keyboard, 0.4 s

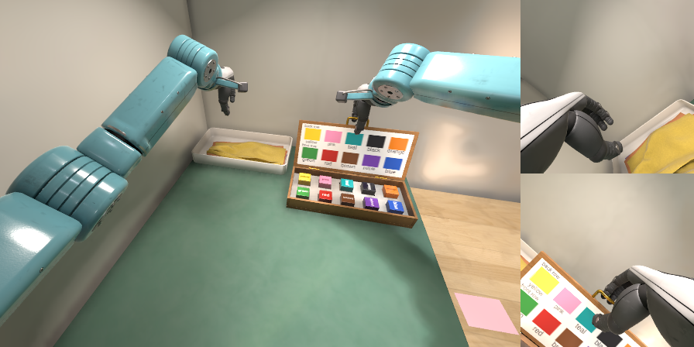R 250 291 544, 6 98 21, 21 -22 95, 30, tips 15 24 125, 21 69 125, 4 70 125. L -86 268 607, 4 94 33, -10 33 -94, 33, tips 15 -23 124, 21 -71 125, 4 -71 125. Base. Head 0 40. Camera 460, 0 64 76, 100 0 0

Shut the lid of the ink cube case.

R> a5 r6 s23 i3 l1
